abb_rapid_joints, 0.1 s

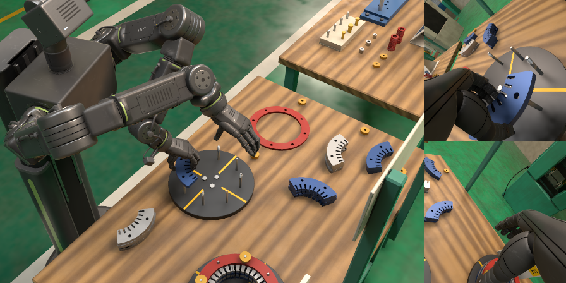R joints 134 23 -116 91 -83 67 -115, 566 -59 337, 0 0 -100, 100 0 0, 81, tips 13 -10 103, 18 89 104, 3 90 105, -11 90 102, -24 88 86. L joints 123 -2 -124 123 81 -77 144, 387 8 98, -3 8 -100, -91 -42 -1, 40, tips 13 -12 105, 17 -65 105, 3 -65 105, -11 -65 102, -23 -61 92. Torso joints 714. Base. Camera 784 -826 1172, -24 65 -72, 94 33 -1
T_ROB_R: MoveAbsJ [134.4,22.7,-115.8,91.1,-83.2,67.1,-114.5], vmax, fine, tool0;
T_ROB_R: g_MoveTo 80.6;
T_ROB_R: Set_thumb [12.5,-10.4,103.3];
T_ROB_R: Set_index [17.8,89.0,104.3];
T_ROB_R: Set_middle [3.3,89.6,105.3];
T_ROB_R: Set_ring [-10.6,89.9,102.2];
T_ROB_R: Set_little [-23.7,87.8,85.8];
T_ROB_L: MoveAbsJ [122.9,-2.3,-124.3,122.9,81.5,-76.9,143.9], vmax, fine, tool0;
T_ROB_L: g_MoveTo 40.5;
T_ROB_L: Set_thumb [13.2,-11.7,104.5];
T_ROB_L: Set_index [17.0,-64.8,105.3];
T_ROB_L: Set_middle [3.1,-64.7,104.8];
T_ROB_L: Set_ring [-10.7,-65.5,101.9];
T_ROB_L: Set_little [-23.2,-60.7,92.0];
Set_torso [713.8];
Set_base [0.0,0.0,0.0];

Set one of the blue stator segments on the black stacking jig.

T_ROB_L: MoveAbsJ [122.1,-1.6,-123.9,123.0,80.9,-77.7,143.7], vmax, fine, tool0;
T_ROB_L: g_MoveTo 25.4;
T_ROB_L: Set_thumb [14.5,-39.8,97.4];
T_ROB_L: Set_index [16.9,-49.2,102.3];
T_ROB_L: Set_middle [3.3,-53.9,101.1];
T_ROB_L: Set_ring [-10.0,-63.7,102.1];
T_ROB_L: Set_little [-23.1,-60.5,92.0];
Set_base [0.1,0.0,0.0];
